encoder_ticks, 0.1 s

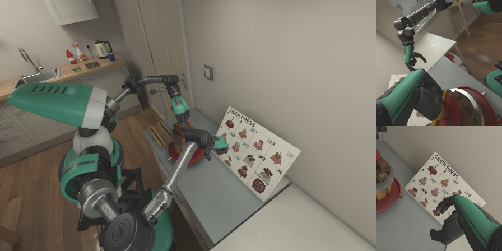R joints 124 67 -100 108 -90 65 -157, 537 -232 237, -1 0 -100, 93 36 0, 48, tips 15 15 124, 24 78 125, 6 78 125, -10 41 66, -22 39 60. L joints 115 36 -84 96 122 -71 -30, 456 0 277, 0 1 -100, 1 100 1, 0, tips 21 -44 81, 17 -50 125, 6 -43 75, -10 -40 66, -22 -39 59. Torso joints 220. Base. Camera 318 -680 831, 20 74 -64, 93 -35 -11
3457,2805,912,3278,1027,2788,257,48,15,15,124,24,78,125,6,78,125,-10,41,66,-22,39,60,3352,2459,1091,3136,3436,1237,1711,0,21,-44,81,17,-50,125,6,-43,75,-10,-40,66,-22,-39,59,220,0,0,2048

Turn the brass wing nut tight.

3456,2804,911,3277,1026,2787,258,48,15,15,124,24,78,125,6,78,125,-10,41,66,-22,39,60,3344,2532,1104,3198,3444,1224,1706,0,22,-45,81,18,-44,123,7,-43,74,-10,-40,67,-22,-39,59,221,0,0,2048
